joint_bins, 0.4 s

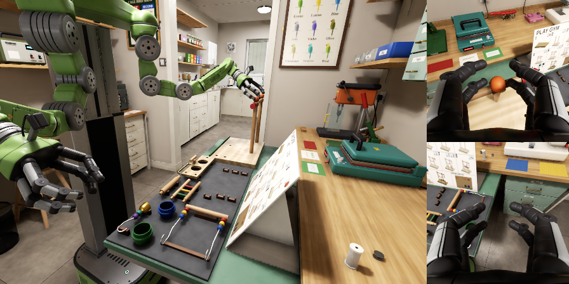R joints 54 -33 70 74 87 -109 61, 471 -398 245, 77 28 -58, 34 -94 0, 39, tips 18 -28 147, 18 27 146, -18 28 146, -18 -27 146. L joints 50 -1 69 54 84 -111 76, 566 484 367, 79 -22 -57, -26 -97 0, 36, tips 19 26 147, 18 -26 147, -18 -27 146, -18 26 146. Torso joints 729. Base. Camera 833 -573 462, -42 85 -33, 89 45 3

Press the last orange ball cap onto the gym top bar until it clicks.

128 128 128 128 128 128 128 79 128 128 128 128 128 128 128 128 128 128 128 128 128 132 133 125 131 122 135 44 128 123 128 128 132 128 128 132 128 128 123 128 128 128 128 128
